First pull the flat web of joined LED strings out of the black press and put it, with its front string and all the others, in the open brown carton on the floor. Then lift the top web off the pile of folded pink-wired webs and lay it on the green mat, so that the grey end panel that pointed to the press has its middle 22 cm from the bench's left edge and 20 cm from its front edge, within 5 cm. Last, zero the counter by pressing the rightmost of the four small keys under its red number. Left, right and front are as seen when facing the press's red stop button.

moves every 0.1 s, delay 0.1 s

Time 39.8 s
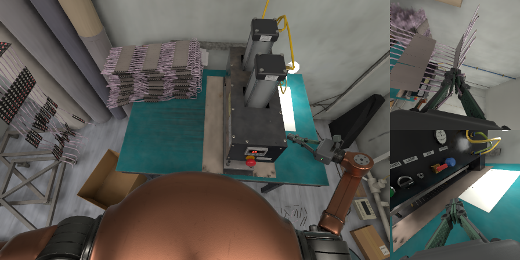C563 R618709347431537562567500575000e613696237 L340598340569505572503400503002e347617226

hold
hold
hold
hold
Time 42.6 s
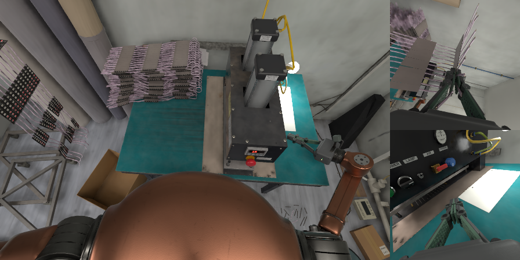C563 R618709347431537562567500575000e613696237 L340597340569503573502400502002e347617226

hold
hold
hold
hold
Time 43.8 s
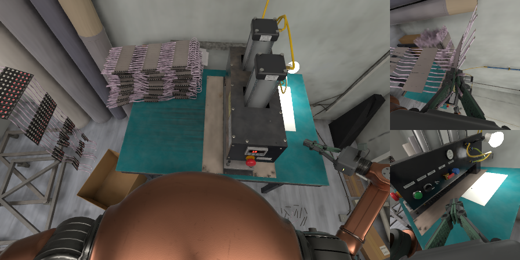C563 R626691330436541565571500570000e617693224 L342626334558536573546411508002e349618215

R504452466498503499500e510487474 L505572484496499534500e512523471
R501451466498503499500e511486475 L505572483496499534500e514528471
R499451467498504498500e510485477 L504570483497499534500e515524470
R497451468498504498500 L504570484497499534500e517526472
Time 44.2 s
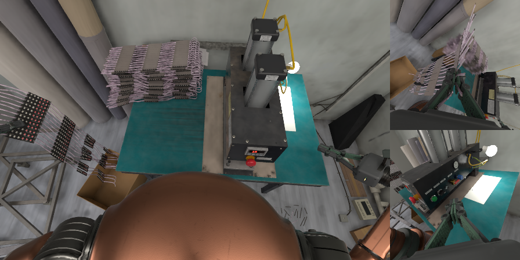C563 R628674318440544567575500567000e621688214 L344652329536561571579440512002e354626204

R495450469498503499500 L504570485497499531500e516521476
R495450469498503499500 L504569487497499528500
R496450469498503499500 L504568488496499523500e508498484
R496452470498504499500 L504566490497498519500e505496489
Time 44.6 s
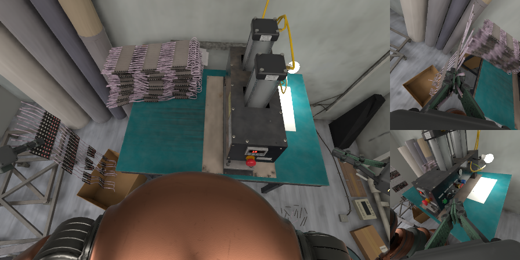C563 R626658308444547569578500563000e626681206 L345675324511572569594471515002e360634195

R496460475498503499500 L503565491497497514500e502500497
R497469481499502499500 L503564494497497510500e502512502
R498482489 L503562496497497507500
L503561498498496504500
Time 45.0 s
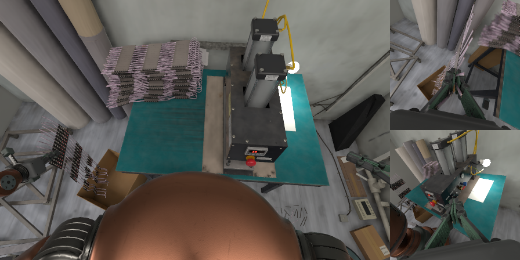C563 R625641297449550570581500559000e631674201 L346703321493575566598492519002e361635193

L502560498498496502500
L501559498498495501500
L502558499498496501500
L502559499498496501500
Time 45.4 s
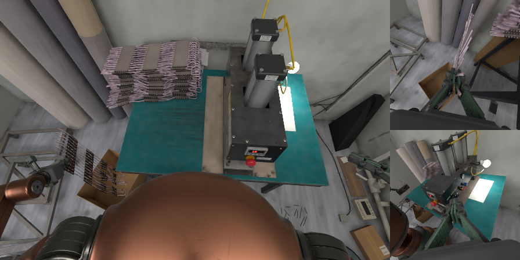C563 R625641297449550570581500559000e631673201 L347725321487576563597496525002e363647196

L502559499498496501500
L502559499498495501500e516539512
L502559499498495501500e518538513
L502559499498495501500e519537514
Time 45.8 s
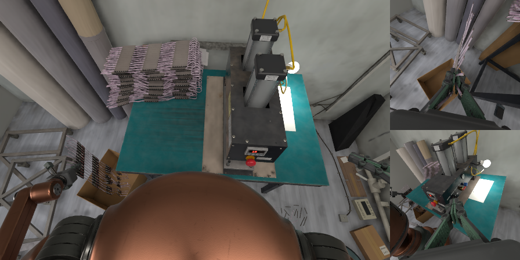C563 R625641297449550570580500559000e631673201 L348744321484577561596497529002e368661200

L502559499498496501500e519535516
L502559498498496501500e519533518
L501559499498496500500e517531521
L501559499498496500500e516528524
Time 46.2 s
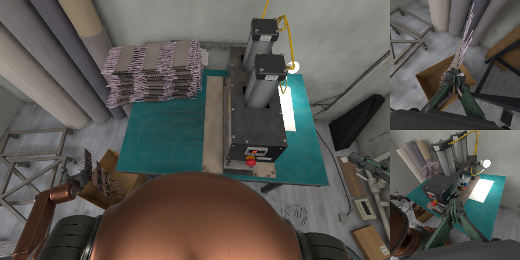C563 R625641297449550570580500559000e631673201 L348766321480579558594499534002e375674206

L500559499498496500500e513525528
L500559498498497500500
L500561498498497499500
L501559499498497499500
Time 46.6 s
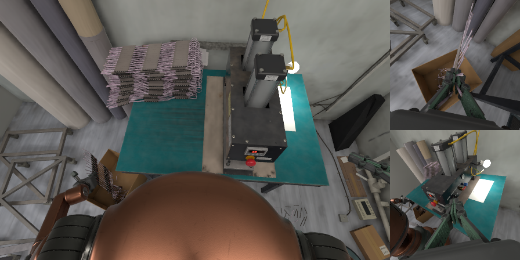C563 R625641297448550570580500559000e631673201 L348791321477580555592499539002e379683216

L500550499498497499500
L500540500499497500500
L498533499499497500500
L498531498e495498550
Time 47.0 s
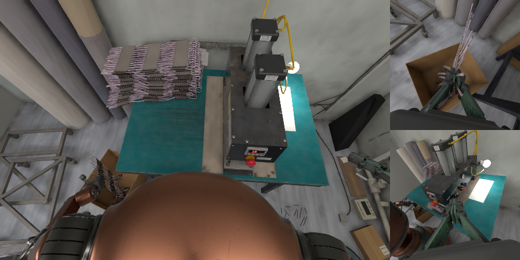C563 R625641297448550570580500559000e631673201 L349809321476581554591499542002e378686233

L497530498498498500500e502501551
L497524498e507504543
L496514500e507503529
L497504500e503501511
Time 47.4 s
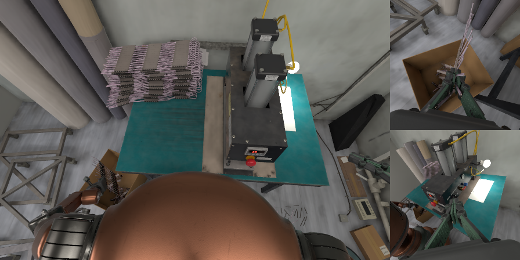C563 R625641297449550570580500559000e631673200 L348819320475581553590499544002e378686251

Le501501502
hold
hold
hold
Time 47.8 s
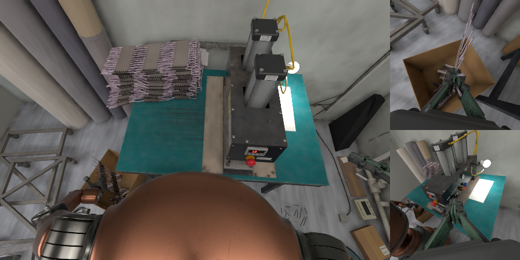C563 R625641297449550570580500559000e631673201 L348820320475582552590499544002e379686254

hold
R501499499
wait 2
R501500500
hold
